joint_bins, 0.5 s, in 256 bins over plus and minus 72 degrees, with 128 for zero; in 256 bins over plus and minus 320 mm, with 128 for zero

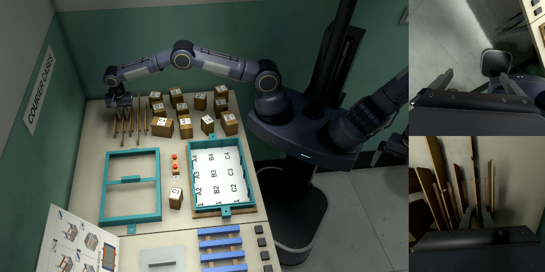R joints 56 58 -6 35 -6 71 -97, 376 -736 45, 0 0 -100, 64 -77 -1, 22. L joints -17 -14 -21 113 -26 80 1, 289 332 311, 0 0 -100, 0 -100 0, 110. Torso joints 577. Base. Camera 1108 196 1135, -56 -37 -74, -55 84 0

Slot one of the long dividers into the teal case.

128 130 128 128 128 126 128 51 128 128 128 128 128 128 128 255 128 128 128 128
